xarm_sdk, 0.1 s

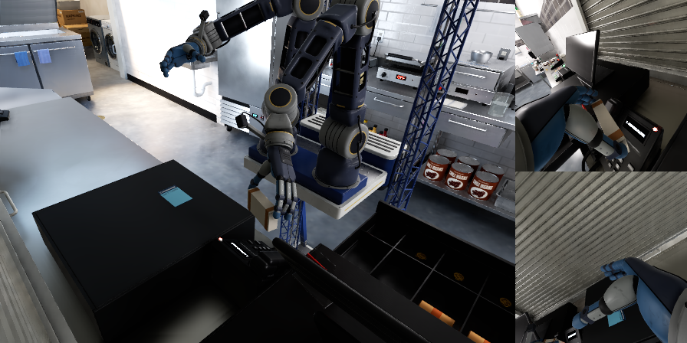R 581 -155 422, 42 90 -14, 89 -44 -15, 81, tips 13 -10 103, 18 89 104, 3 90 105, -11 90 102. L 666 227 229, 49 -11 -87, -27 -96 -3, 81, tips 10 9 102, 18 -99 98, 3 -86 104, -11 -100 96. Camera 1063 593 634, -61 -59 -53, -71 70 4
right.set_servo_cartesian([581.4, -155.5, 422.0, -134.8, -78.1, 19.1])
right.set_gripper_position(850)
right.move_thumb(12.5, -10.3, 103.3)
right.move_index(17.8, 89.0, 104.3)
right.move_middle(3.3, 89.6, 105.3)
right.move_ring(-10.6, 89.9, 102.2)
left.set_servo_cartesian([666.1, 227.5, 229.1, -178.1, -29.9, -16.6])
left.set_gripper_position(850)
left.move_thumb(10.0, 9.4, 101.8)
left.move_index(17.6, -99.0, 98.0)
left.move_middle(2.8, -85.6, 104.0)
left.move_ring(-10.6, -100.1, 96.4)

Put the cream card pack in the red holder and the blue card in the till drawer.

right.set_servo_cartesian([581.3, -155.4, 422.1, -134.9, -78.2, 19.2])
left.set_servo_cartesian([628.2, 264.7, 230.1, -178.2, -29.8, -15.6])
left.set_gripper_position(786)
left.move_thumb(9.3, -1.6, 103.8)
left.move_middle(3.3, -73.6, 104.6)
left.move_ring(-10.6, -100.1, 96.5)
